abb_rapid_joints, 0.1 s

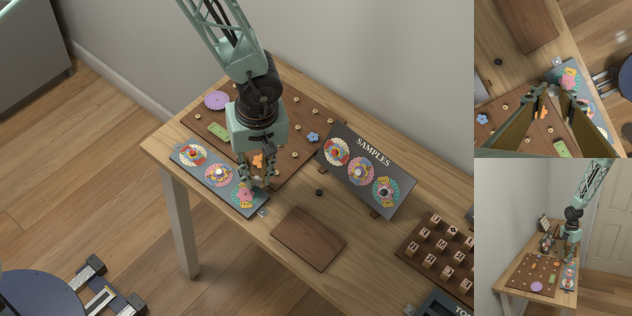R joints 34 50 107 1 22 90, 656 -427 61, 2 0 -100, -81 59 -2, 28. Torso joints 207. Base. Camera 75 -902 1185, 43 40 -81, 67 -74 -1
MoveAbsJ [34.5,50.3,107.0,1.1,21.6,90.4], vmax, fine, tool0;
g_MoveTo 28.1;
Set_torso [207.4];
Set_base [0.0,0.0,0.0];

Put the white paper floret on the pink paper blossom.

MoveAbsJ [35.4,50.1,109.6,0.4,20.3,93.7], vmax, fine, tool0;
g_MoveTo 24.5;
Set_base [-0.1,0.0,0.0];
